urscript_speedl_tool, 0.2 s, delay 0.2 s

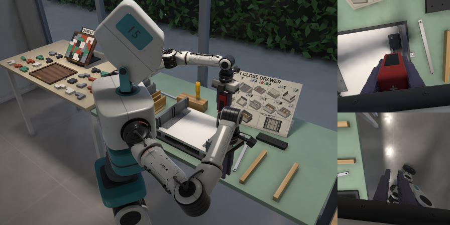R 182 813 791, -1 100 0, -76 0 -65, 18. L 251 839 1269, -1 100 -1, 77 0 -64, 42. Base. Camera 1027, -2 56 83, 100 4 0

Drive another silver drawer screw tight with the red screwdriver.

speedl(in_tool([0.000, 0.000, 0.000, 0.00, 0.00, 0.00]), a=5) # right
rq_move(219) # right
speedl(in_tool([0.000, 0.003, 0.013, 0.00, 0.00, 0.00]), a=5) # left
rq_move(191) # left
set_base([0.000, 0.000, 0.00])
